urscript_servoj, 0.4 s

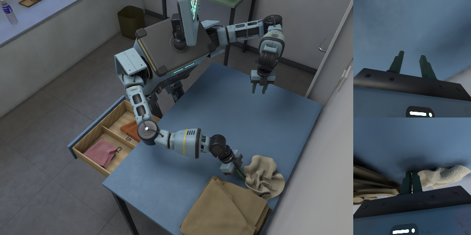R joints 108 21 -75 70 -125 55 -153, 749 -82 816, 61 28 -74, -42 91 0, 4. L joints 147 56 -101 114 105 -91 18, 467 267 931, 1 -1 -100, 63 78 0, 41. Torso joints 307. Base. Camera 1080 -635 1962, -53 34 -77, 56 83 -3
servoj([1.8766, 0.3656, -1.3016, 1.2235, -2.1800, 0.9608, -2.6732]) # right
rq_move(245) # right
servoj([2.5687, 0.9766, -1.7712, 1.9965, 1.8320, -1.5968, 0.3195]) # left
rq_move(159) # left
set_torso([0.307])
set_base([0.000, 0.000, 0.0000])

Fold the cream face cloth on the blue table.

servoj([1.8972, 0.3781, -1.2965, 1.2625, -2.1744, 0.9952, -2.6539]) # right
rq_move(251) # right
set_base([0.000, 0.000, 0.0001])
